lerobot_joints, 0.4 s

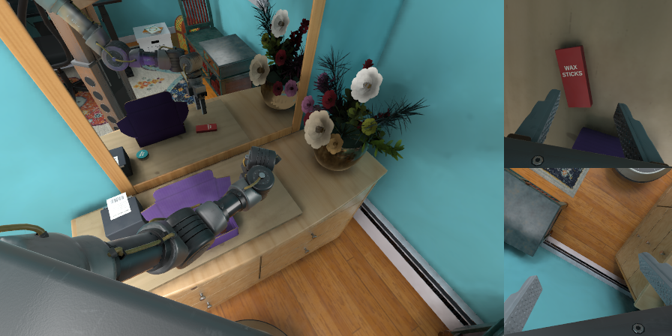R joints -14 126 6 119 -64 25 131, 377 -510 1229, 0 0 -100, 0 100 0, 110. L joints 31 -4 -32 59 39 -85 121, 599 171 837, 16 23 -96, -75 -60 -27, 62. Torso joints 894. Base. Head 16 52. Camera 122 20 1583, 59 17 -79, 28 -96 0
{"right_j1.pos": -13.6, "right_j2.pos": 125.6, "right_j3.pos": 6.0, "right_j4.pos": 118.9, "right_j5.pos": -63.6, "right_j6.pos": 24.9, "right_j7.pos": 131.0, "right_grip.pos": 100, "left_j1.pos": 30.6, "left_j2.pos": -3.7, "left_j3.pos": -32.1, "left_j4.pos": 59.4, "left_j5.pos": 38.8, "left_j6.pos": -84.9, "left_j7.pos": 120.8, "left_grip.pos": 56, "t1.pos": 894.2, "forward.pos": 0.0, "left.pos": 0.0, "turn_left.pos": 0.0, "pan.pos": 16.4, "tilt.pos": 52.0}

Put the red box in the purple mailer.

{"right_j1.pos": -13.6, "right_j2.pos": 125.6, "right_j3.pos": 6.0, "right_j4.pos": 118.8, "right_j5.pos": -63.6, "right_j6.pos": 25.0, "right_j7.pos": 130.9, "right_grip.pos": 100, "left_j1.pos": 38.0, "left_j2.pos": -8.7, "left_j3.pos": -5.5, "left_j4.pos": 43.0, "left_j5.pos": 33.2, "left_j6.pos": -76.8, "left_j7.pos": 127.6, "left_grip.pos": 56, "t1.pos": 894.2, "forward.pos": 0.0, "left.pos": 0.0, "turn_left.pos": 0.0, "pan.pos": 16.3, "tilt.pos": 52.0}
